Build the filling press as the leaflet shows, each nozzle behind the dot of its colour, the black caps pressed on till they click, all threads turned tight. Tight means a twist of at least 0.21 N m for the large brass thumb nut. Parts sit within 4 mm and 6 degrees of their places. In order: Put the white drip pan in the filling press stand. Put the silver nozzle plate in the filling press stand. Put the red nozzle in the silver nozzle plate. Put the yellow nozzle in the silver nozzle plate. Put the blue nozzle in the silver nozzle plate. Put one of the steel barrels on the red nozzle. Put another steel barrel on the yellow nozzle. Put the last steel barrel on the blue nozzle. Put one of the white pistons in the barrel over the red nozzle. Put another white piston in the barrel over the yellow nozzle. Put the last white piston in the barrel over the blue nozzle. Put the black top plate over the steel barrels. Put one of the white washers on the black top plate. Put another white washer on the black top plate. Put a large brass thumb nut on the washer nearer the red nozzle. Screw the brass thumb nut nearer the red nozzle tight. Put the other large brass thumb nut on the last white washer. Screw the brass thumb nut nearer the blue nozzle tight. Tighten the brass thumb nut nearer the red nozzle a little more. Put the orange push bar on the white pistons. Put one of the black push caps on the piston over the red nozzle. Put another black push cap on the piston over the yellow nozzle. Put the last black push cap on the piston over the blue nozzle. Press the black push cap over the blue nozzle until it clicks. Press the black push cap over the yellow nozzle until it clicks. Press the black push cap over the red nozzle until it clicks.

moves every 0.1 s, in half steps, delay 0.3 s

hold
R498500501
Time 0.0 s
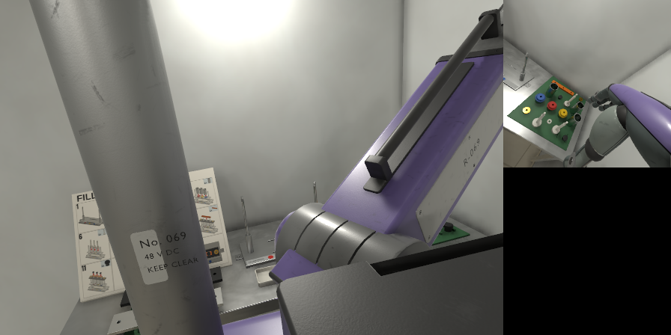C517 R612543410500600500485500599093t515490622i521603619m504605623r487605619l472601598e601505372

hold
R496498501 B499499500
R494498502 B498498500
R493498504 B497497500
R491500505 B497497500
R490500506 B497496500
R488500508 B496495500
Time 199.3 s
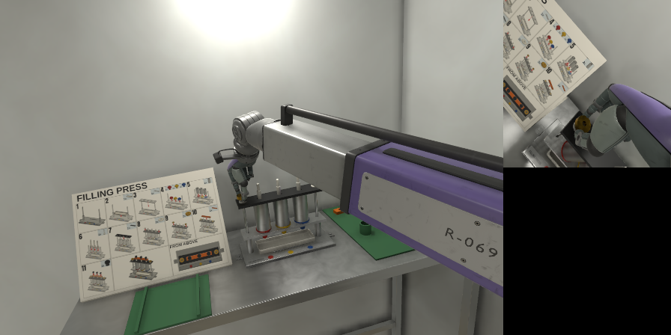C517 R482580436503600500461501592006t516527621i517564622m507532570r492529565l483531557e509533391

R503496497500574500500
R504498499500570500500t503516495i501482495
R503496497502548499500
hold
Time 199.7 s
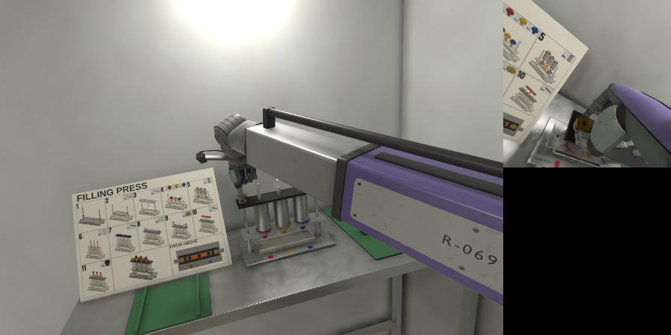C517 R482580436502600498512501599006t516527621i517564622m507532570r492529565l483531557e497533389

hold
hold
R503498497t501508498i501491498r500500499
Rt499500500i500500499r500500499l500500499
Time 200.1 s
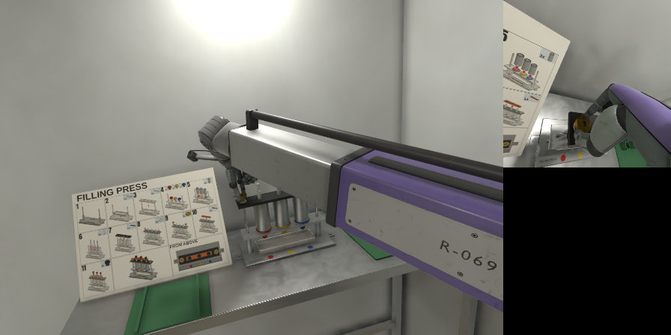C517 R482580436502600499533501595006t517527621i515564622m507532570r492529565l483531557e492533390

Rt500499500i500501500r499500500l500500499
Rr499500500l500500501
Rt500499500i500500501r500501500l500500501
Rt500499500i500501500r501500500
Rt500494500i500505500m500500501l500500501
Rt499491500i500510500m500500506r500500505l500499505
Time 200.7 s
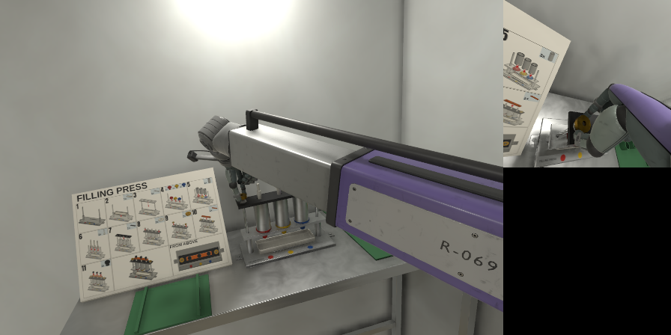C517 R482580436502600499532501595009t517525622i515567622m507532570r491528565l483531556e492533390

Rt499489500i500514500m499502510r500500506l500501509
Rm499502508r499502509l500500506
Rt499495500l500502508
Rm500501503r499502505
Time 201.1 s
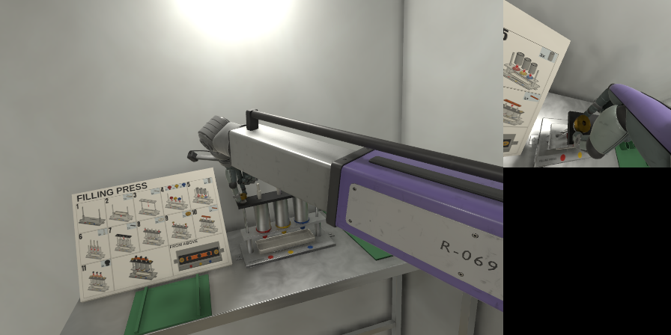C517 R482580436502600498532501595016t517521622i515571623m507532572r492529566l483530557e492533390

R500496494500500503500m500501503r500501503l500501503
R497496484502500506500m500501503r500501502l500501502
R496496477504500505500m500501503l500501502
R496496477m500501503l500501503
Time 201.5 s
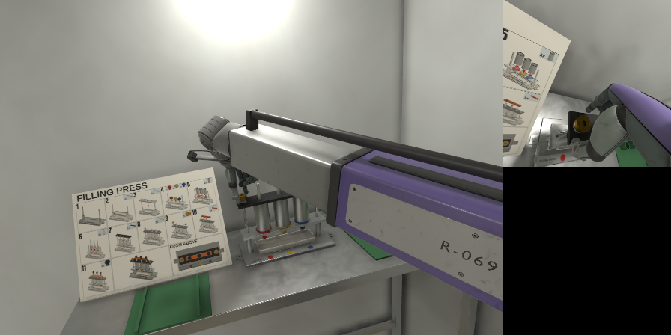C517 R482580436502600498532501595030t516513622i515582623m506534580r491530576l482531567e492533390

R501498480m500501503
R514498480m500501503
R519498473
R514496467m500501502
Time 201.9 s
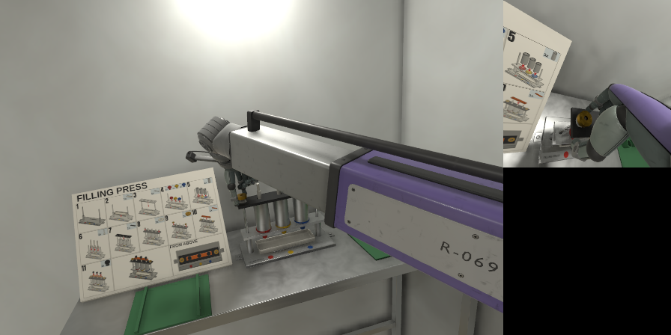C517 R481580433500600500532500595031t515513622i515582623m506535583r491532578l482532569e492534386

R500498463
R488498465i500495500
R478498472
R469498482i502492501
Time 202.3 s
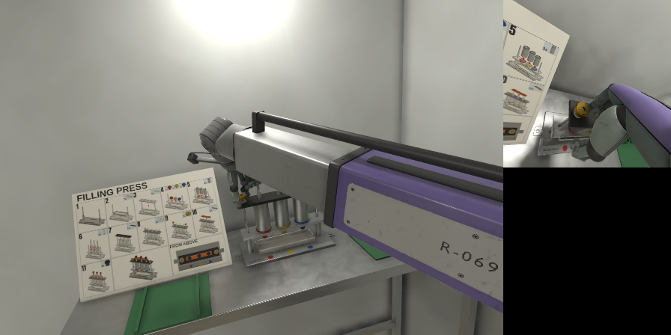C517 R483580428500600500532500595033t515513622i515586623m506536586r491532578l482532570e494534382

R465498496i503493501
R464500513
R474500525
R491498532i500503500
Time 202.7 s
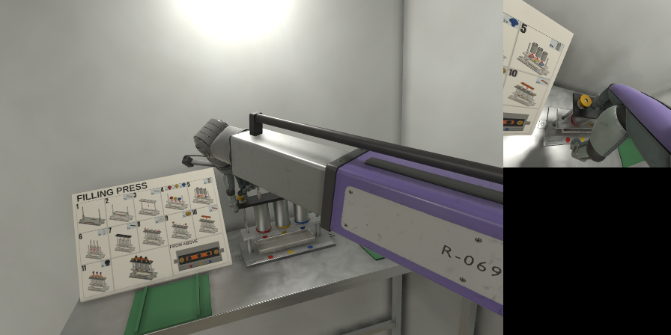C517 R481580423500600500534500594032t515512622i513582622m507536587r491532578l482532570e492534377

R505496533i499505500
R518498532i499508500
R528498526i498510499
R537498515i498512499
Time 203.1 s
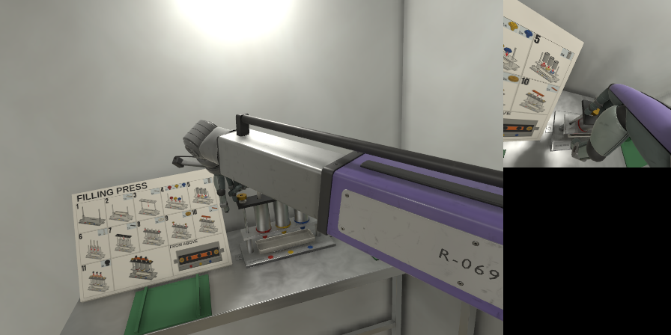C517 R475580427500600500532500595028t515513622i516575623m507536587r491532578l482532570e487534382

R541498501i497511499
R538498486i497504499
R526498475i499499500
R514498467i500496500
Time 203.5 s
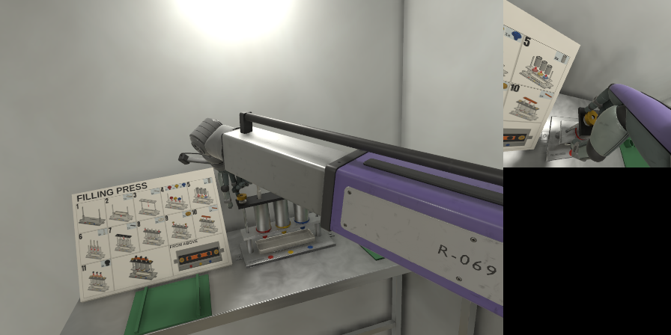C517 R478580432500600500532500595033t515513622i517584623m507536587r491532578l482532570e490533385

R500498466
R490498467i501495500
R478498472i501493501
R469498479i502492501
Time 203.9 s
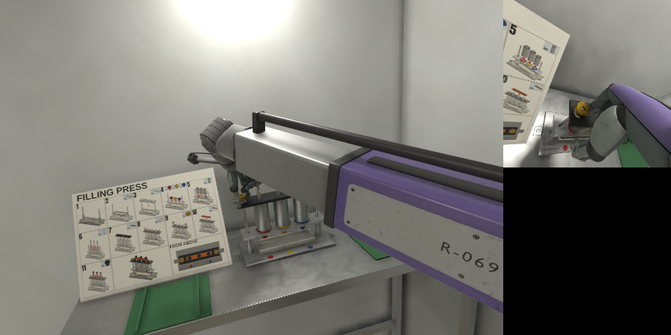C517 R483580428500600500532500595035t515512622i514587622m507536587r491532578l482532570e494534380

R465498496i503492501
R464498513
R475498527i503499501
R491498532i501502500
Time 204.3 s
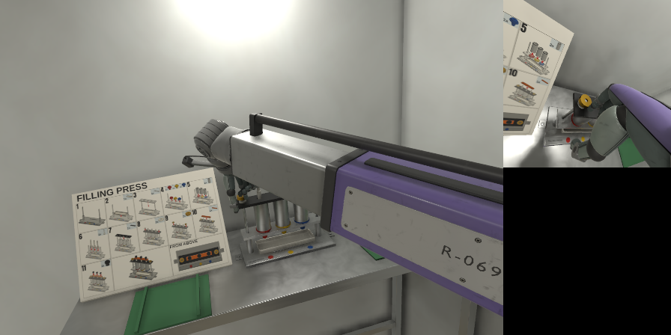C517 R480580423500600500533500594032t515512622i513581623m507536587r491532578l482532570e490534377

R505498533i500504500
R516498531i499509499
R528498526i498511499
R537498515i497512499
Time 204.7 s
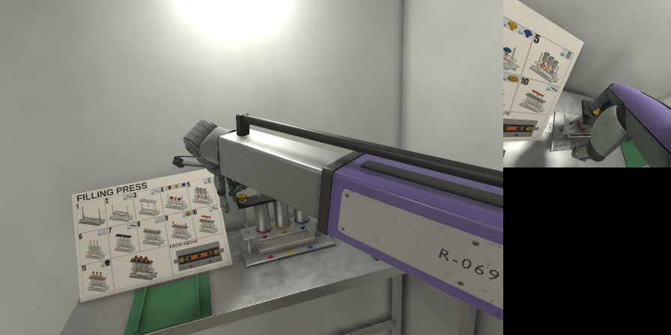C517 R475580427500600500533500595028t515513622i517574623m507536587r491532578l482532570e487534381

R541498501i497511499
R535498485i497505499
R524498476i499499500
R514498467i500496500
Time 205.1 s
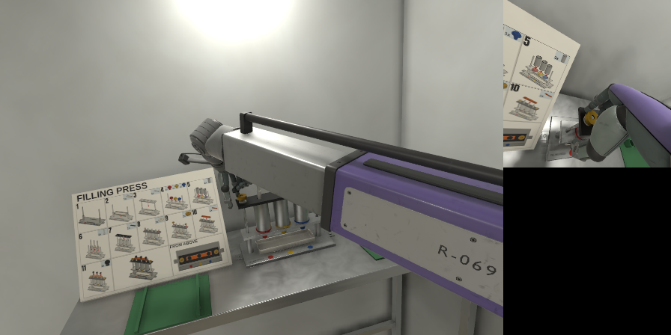C517 R478580432500600500532500595032t515513622i517583623m507536587r491532578l482532570e490534385

R501498465i501495501
R490498467
R478498472i501493501
R469498482i502491501
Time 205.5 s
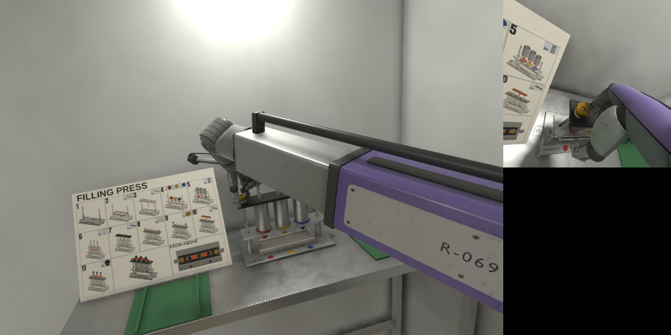C517 R483580428500600500532500595034t515512622i514587622m507536587r491532578l482532570e494534382

R465498496i503491501
R462500512i503493501
R474500525i503499500
R491498532i500502500
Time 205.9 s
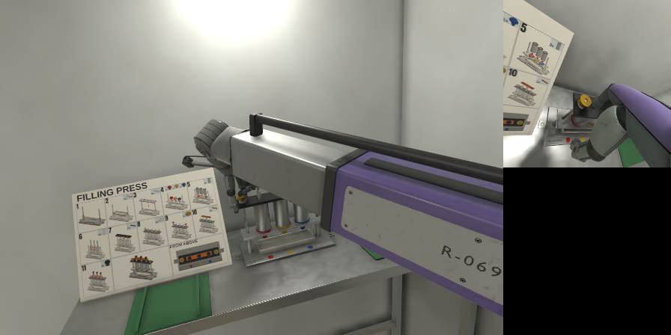C517 R480580423500600500534500594032t515512622i513581623m507536587r491532578l482532570e490534377

R505496533i499504500
R515498532i499509500
R528498526i498513499
R539498517i498513499
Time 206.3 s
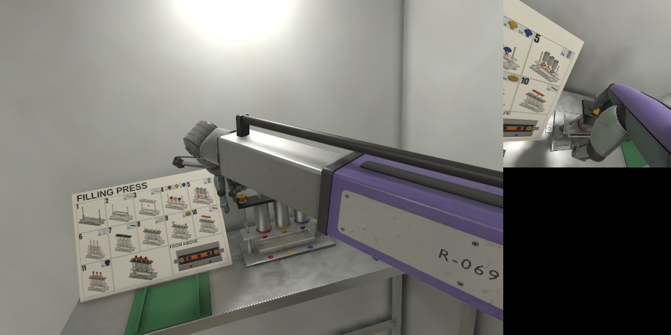C517 R475580427500600500533500595028t515513622i516574623m507536587r491532578l482532570e487534381

R541498501i497511498
R535498485i497504499
R525498473i499498500
R514498467i500496501
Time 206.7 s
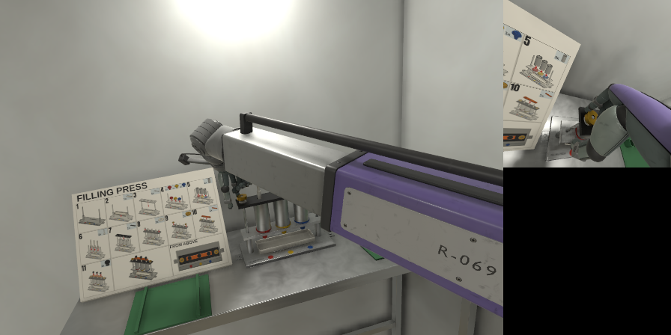C517 R478580432500600500532500595033t515513622i517584623m507536587r491532578l482532570e490534385

R502498466i501495501
R490498467i501495501
R478498472i501492501
R469498482i502492501
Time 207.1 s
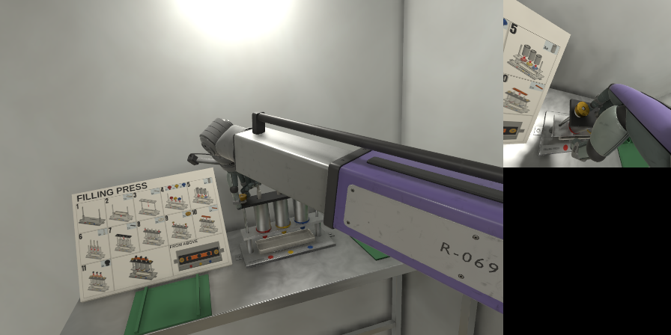C517 R483580428500600500532500595035t515512622i514587622m507536587r491532578l482532570e494534382

R466498498i503493501
R465498512
R476498524
R489498530i501502500
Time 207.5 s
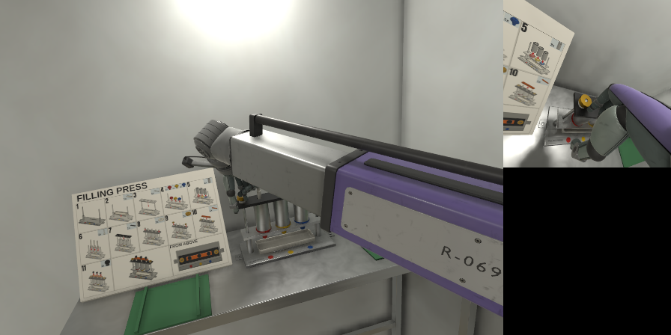C517 R481580423500600500533500594032t515512622i513582623m507536587r491532578l482532570e491534377

R503498534i500504499
R516498534i499508499
R528500526i498511499
R537500515i498512499
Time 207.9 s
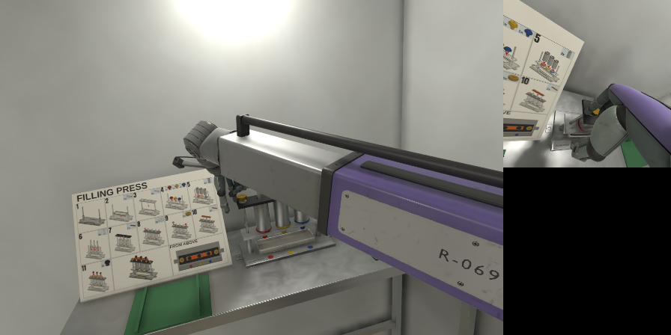C517 R475580427500600500532500595028t515513622i516574623m507536587r491532578l482532570e487534382

R541498501i497511499
R536498487i497505499
R524498482i499499500
R514498488i500496501
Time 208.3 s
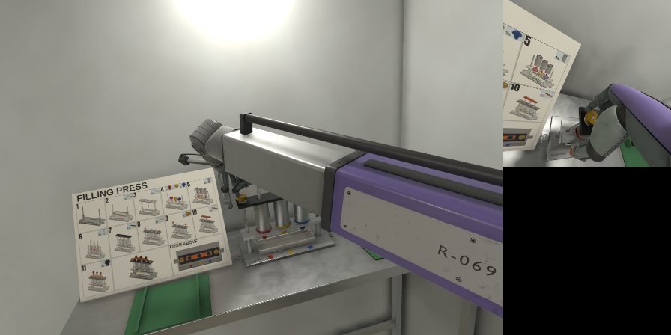C517 R478580432500600500532500595032t515513622i517583623m506536587r491532578l482532570e490534385

hold
hold
Ri500498500
R502498496i500498500
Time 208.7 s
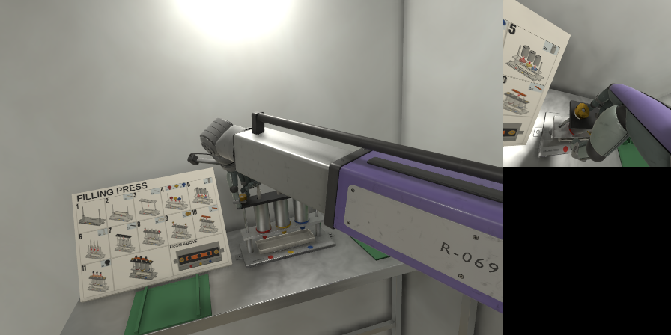C517 R483580430500600500532500595034t515512622i514586622m507536587r491532578l482532570e494534383

R502498485i501497500
R502498472
R494498466
R484498466i501494501
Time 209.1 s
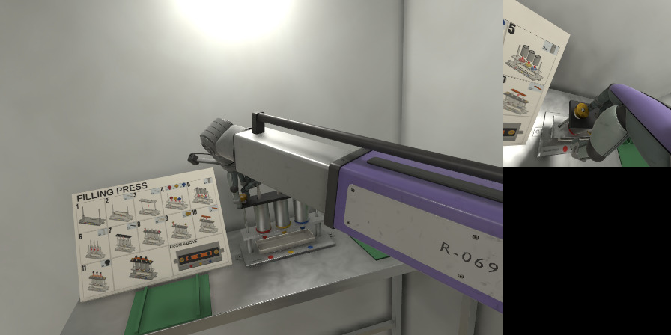C517 R483580430500600500532500595033t515513622i515584623m507536587r491532578l482532570e494534383

R472498474i501492501
R465498488
R464498505i503493501
R469500519
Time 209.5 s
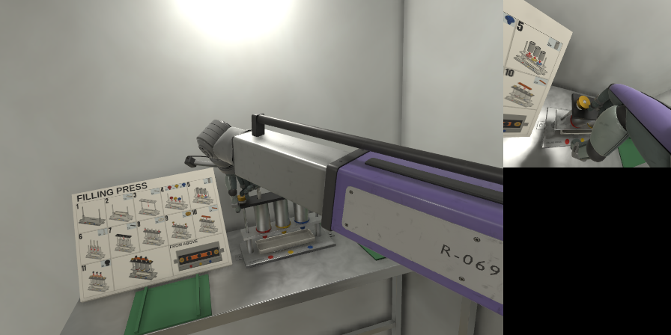C517 R482580424500600500533500594034t515512622i513586622m507536587r491532578l482532570e493534378

R482498529i501502500
R496498532i500504500
R510498533i499507499
R523498530i499510499
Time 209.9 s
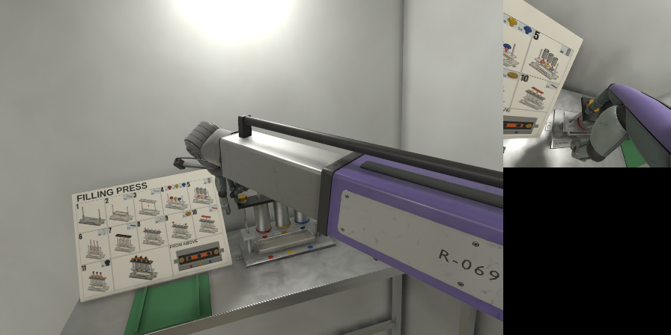C517 R475581426500600500533500595029t515513622i516576623m507536587r491532578l482532570e487534380

R534498521i498511499
R540498510i497511499
R539498493i497507498
R533498480i498502499
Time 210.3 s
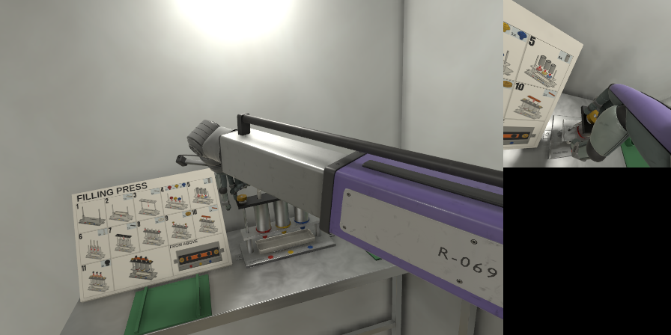C517 R477581432500600500532500595031t515513622i517581623m507536587r491532578l482532570e489534385

R519498470i500497500
R508498467i501495500
R494498466i501496501
R485498468i501494501
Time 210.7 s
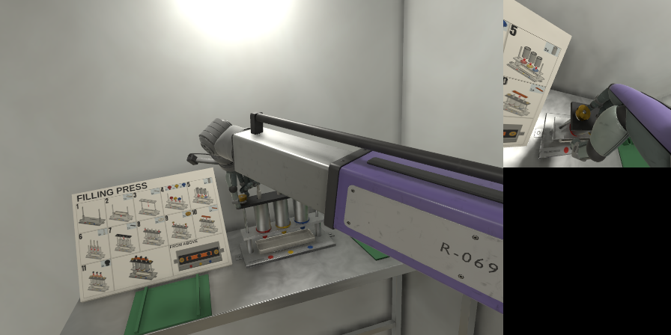C517 R483581430500600500532500595035t515513622i514588622m507536587r491532578l482532570e493534384

R473498475i501492501
R465498488i503490501
R464498505i503491501
R466500519i503496501
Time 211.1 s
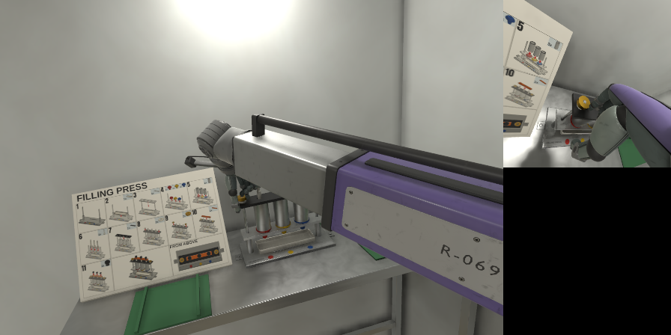C517 R482581424500600500533500594035t515512622i513588622m507536587r491532578l482532570e493535378

R482500529i501501500
R496498532i500503500
R510496533i499506499
R519498531i499510499
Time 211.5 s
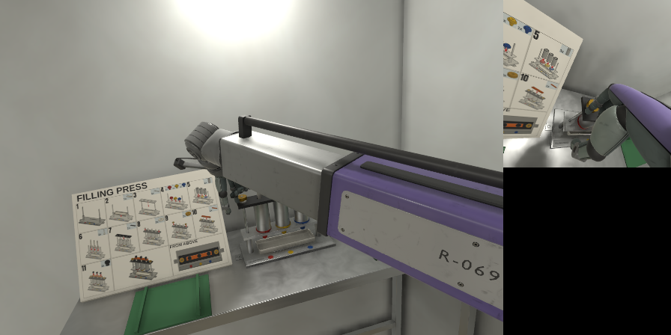C517 R476581425500600500533500594029t515513622i516577623m507536587r491532578l482532570e488534379

R521498521i498512499
Ri498513499
Ri497510499
hold
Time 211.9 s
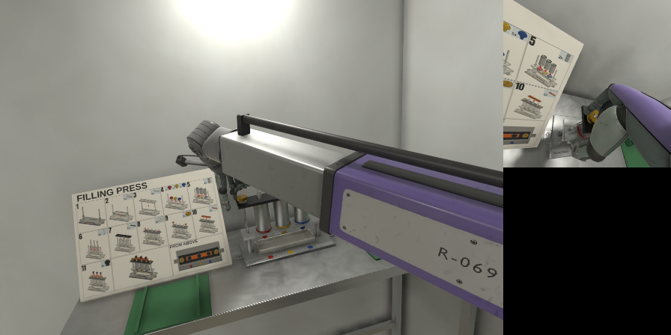C517 R476581431500600500532500595029t515513622i517576623m507536587r491532578l482532570e487534384

Ri499497500
Ri501495500
Ri501495500
R500498497i501496500
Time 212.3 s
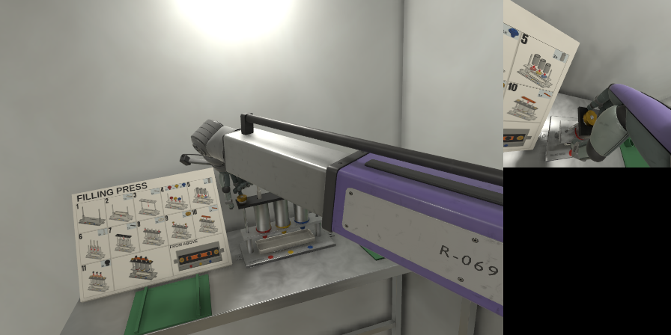C517 R478581432500600500532500595035t515513622i514588622m507536587r491532578l482532570e489534385

Ri500496501
Ri500496501
Ri500495501
hold
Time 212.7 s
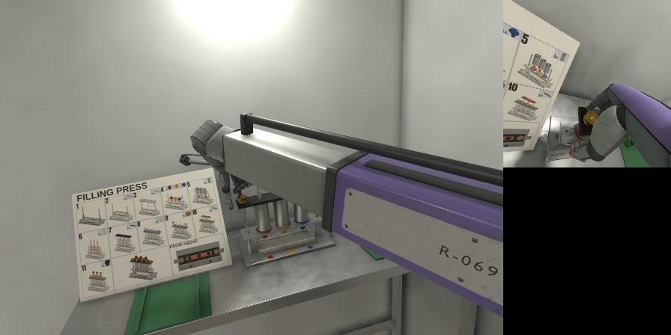C517 R477581432500600500532500595033t515512622i515585622m507536587r491532578l482532570e489534385

Ri500494500
R500496500t500502500i500499500
R498494507t500503500i500499500
R497482508i500501500
R500466506t500502500i500501500
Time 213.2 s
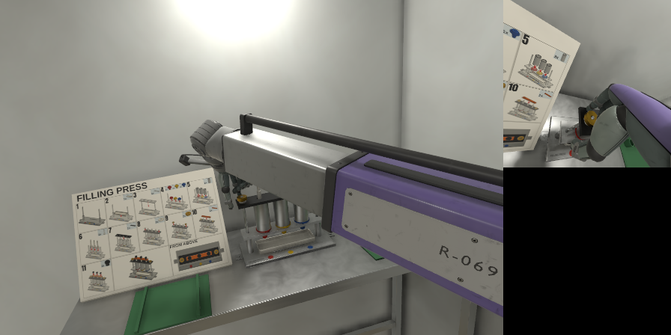C517 R477581432500600500532500595033t515513622i515585623m507536587r491532578l482532570e488534385

R508442503
R522418507500502500500t500501500
R547414517500506500500t500501500
R577432531500508500500t500501500
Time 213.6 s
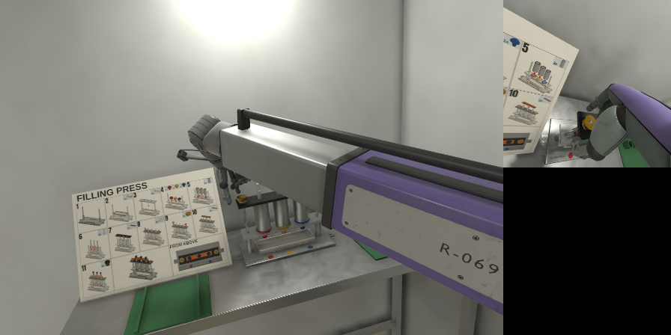C517 R476577433500600500532500595031t515515622i515585623m507536587r491532578l482532570e487532387

R598464542500510500500
R609490546500510500500t500501500
R611508549500510500500
R610518547500510500500
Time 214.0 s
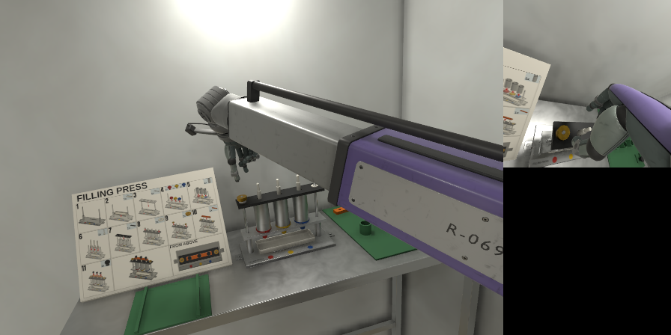C517 R489562439500600500537500593030t515516622i515585623m507536587r491532578l482532570e497519392

R610526547502512499500t500501500i500493501m500500499
R609530546502512499500t501518496i502476499m500499497r500499497l500499498
R609530546502510499500t500499500i500497500m499500500r500500499l500500501
R609530546500510500500t500498501i500501500m500500501
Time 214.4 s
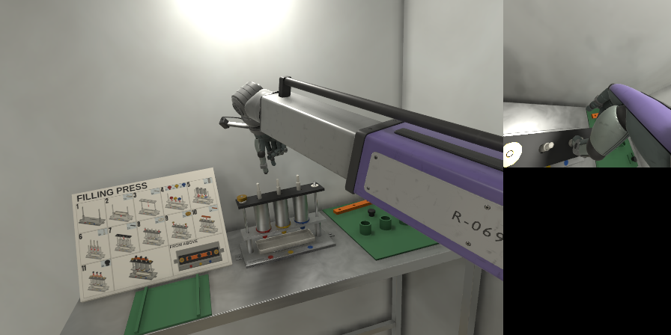C517 R510566448500600500543500590028t515517622i515584623m507536587r491532578l482532570e514521400

R609530546500510500500t499492502i499506500r500500501
R609530546501512502500
R609530546503512500500t501509498i502482498m500499498r500499498l500500499
R609528546502510499500t500501500i500499500m499500500r500500499l500500501
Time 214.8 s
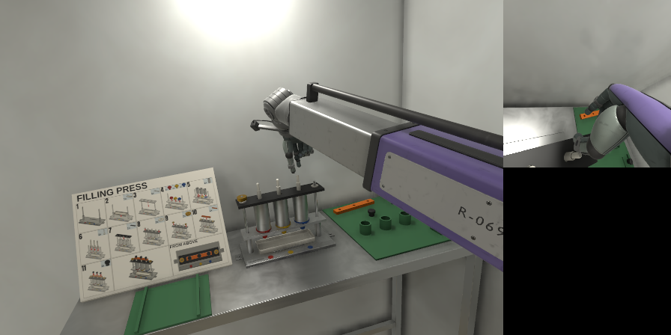C517 R528571456500600499548501587022t515520622i515578623m506536587r491532578l482532570e526525407

R609530546502510499500
R607530547500510500500t499496501m500501501
R607530547500512500500i499504500
R606530546502512499500
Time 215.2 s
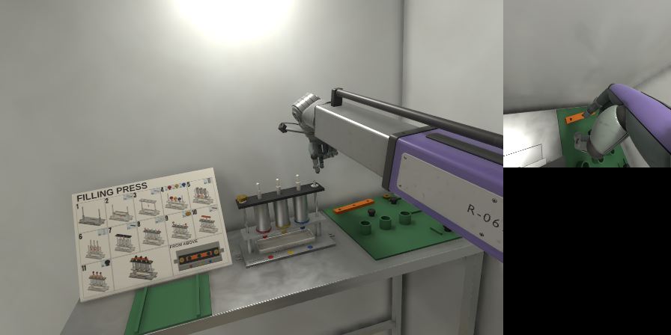C517 R549577466500600500554500584015t516523621i516569623m506536586r491531578l482532570e542531415

R608530544502510499500
R608530544502510499500
R606530546500510500500
R609534546500512500500
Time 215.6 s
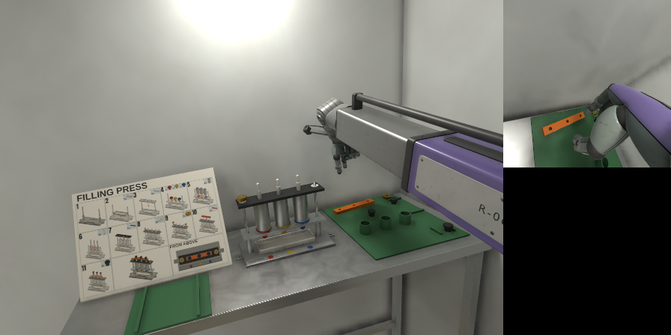C517 R569584475500600500561500579022t515519622i515575623m506537587r491532578l482532571e558536425

R606536546502510499500
R603542543502510499500
R596552541502510499500
R591562537502510499500
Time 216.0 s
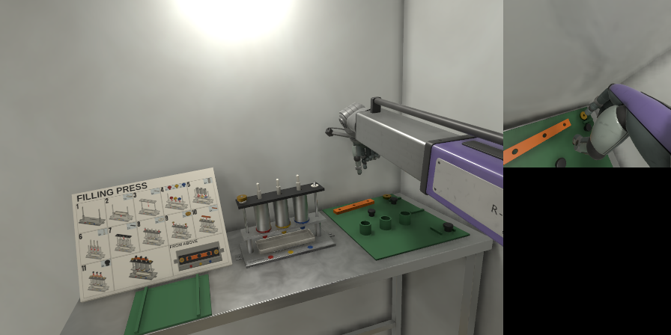C517 R593591485499600500567501575022t515519622i515576623m506537587r491532578l482532571e578543437

R579576532502508499500
R561586524502506499500
R540582516
R519564507500502500500
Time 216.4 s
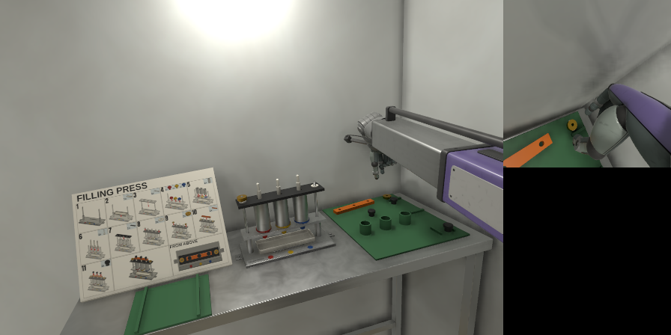C517 R608602492500600500571500571022t515519622i515576623m506537587r491532578l482532571e589550444

R507538502
hold
hold
hold
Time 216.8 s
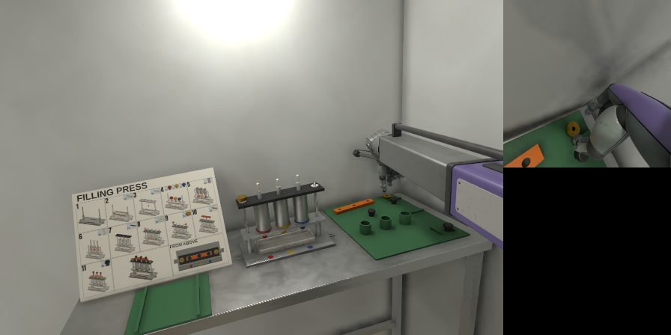C517 R615617496500600500572500569022t515519622i515576623m506537587r491532578l482532571e596566449

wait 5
R499510498
R499524498
R499534498
R500534497
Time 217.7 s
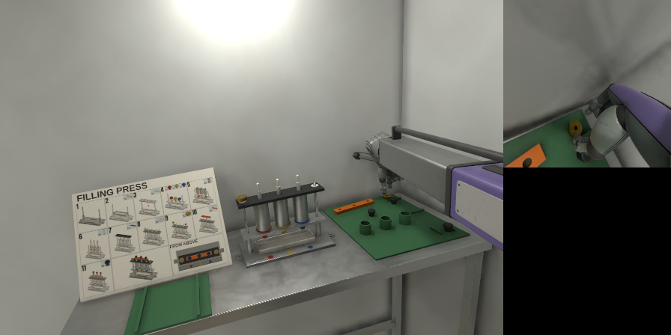C517 R615618496500600500572500569022t515519622i515576623m506537587r491532578l482532571e596566449

R500526497
R502514499
R502504499
hold
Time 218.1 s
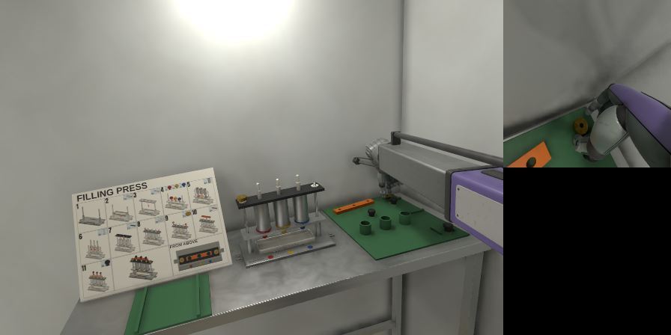C517 R615624496500600500572500569022t515519622i515576623m506537587r491532578l482532571e596572449

hold
Rt500505500i500496500
Rt500506500i500494500
Ri500494500
Rt500505500i500493500
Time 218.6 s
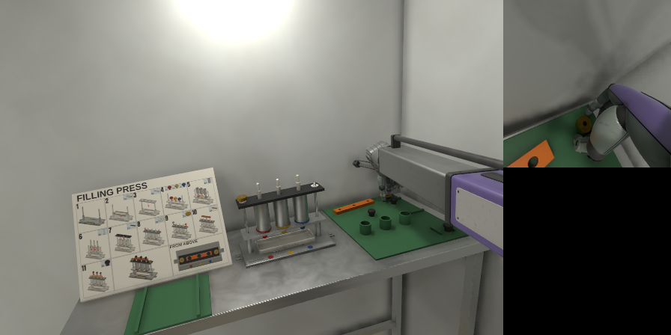C517 R615625496500600500572500569022t515519622i515576623m506537587r491532578l482532571e596573449

Rt500505500i500493500
Rt500505500i501493499
Rt500502500i500499500
Rt501508498i501493499m500499499r500499499l501500499
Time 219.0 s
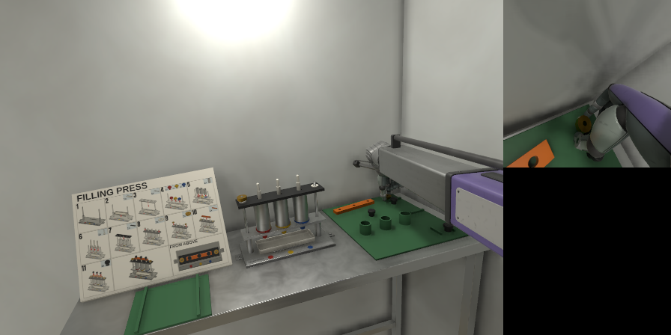C517 R615625496500600500572501569014t515523622i515568623m506537587r491532578l482532571e596573449

Rt501516495i502485497m500498496r500499496l501500497
Rt502521493i503479495l502499496
R496492495502498499500t502521493m500498496r500499496l502499496
R489478491502494499500t502523493i503481495m500498496r500499496l502500496
